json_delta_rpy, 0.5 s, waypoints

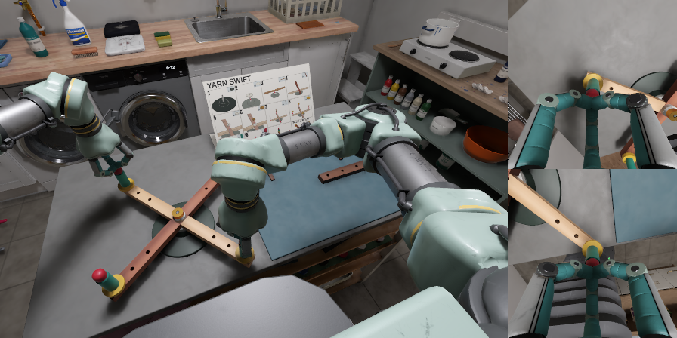R 337 -100 140, 1 1 -100, -67 -75 -1, 0, tips 0 -6 130, 5 3 130, -6 3 131. L 664 161 144, 11 -1 -99, -2 -100 1, 0, tips 0 5 130, 6 -3 131, -5 -4 131. Base. Head -21 47. Camera 92 -29 637, 64 -25 -73, -36 -93 0

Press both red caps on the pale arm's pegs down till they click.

{"right": {"position": {"x": 3.3, "y": -0.8, "z": 5.1}, "rotation": {"roll": -0.3, "pitch": 0.7, "yaw": 0.0}, "grip": 0.16, "thumb": {"thumb_x": 0.0, "thumb_y": -15.8, "thumb_z": 2.5}, "index": {"index_x": 13.0, "index_y": 7.1, "index_z": 1.5}, "middle": {"middle_x": -12.0, "middle_y": 7.6, "middle_z": 1.5}}, "left": {"position": {"x": 1.2, "y": 0.9, "z": 0.1}, "rotation": {"roll": 0.1, "pitch": 1.0, "yaw": 0.0}, "grip": 0.17, "thumb": {"thumb_x": 0.0, "thumb_y": 16.7, "thumb_z": 3.5}, "index": {"index_x": 12.0, "index_y": -7.2, "index_z": 1.5}, "middle": {"middle_x": -13.0, "middle_y": -6.7, "middle_z": 1.5}}}
